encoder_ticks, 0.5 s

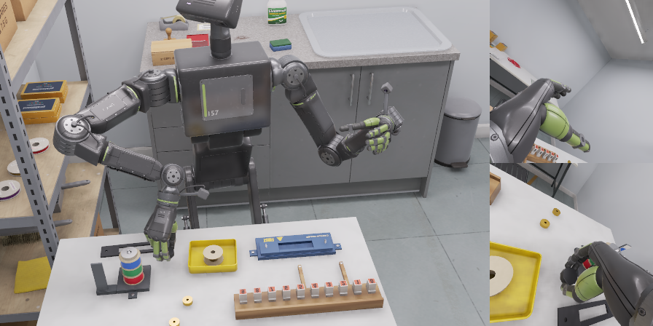R joints 91 51 -120 125 -142 81 -61, 427 -240 902, -1 0 -100, 86 -51 -1, 29, tips 15 24 124, 24 67 125, 7 69 125, -10 40 60, -21 40 54. L joints 11 24 36 118 100 -63 39, 432 293 1227, 24 -97 9, -92 -26 -29, 96, tips 15 12 123, 21 -106 124, 4 -106 125, -13 -107 122, -28 -104 102. Torso joints 471. Base. Camera 1606 -220 2023, -80 14 -58, 19 98 -3
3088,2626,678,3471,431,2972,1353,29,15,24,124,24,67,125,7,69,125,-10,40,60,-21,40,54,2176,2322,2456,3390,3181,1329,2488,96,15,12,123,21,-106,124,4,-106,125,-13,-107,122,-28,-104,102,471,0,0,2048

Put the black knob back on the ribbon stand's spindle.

3249,2769,731,3490,580,2949,1115,14,16,36,122,23,61,124,6,65,124,-10,42,56,-21,41,51,2176,2321,2455,3390,3181,1329,2487,96,15,12,123,21,-106,124,4,-106,125,-13,-107,122,-28,-104,102,472,0,0,2048
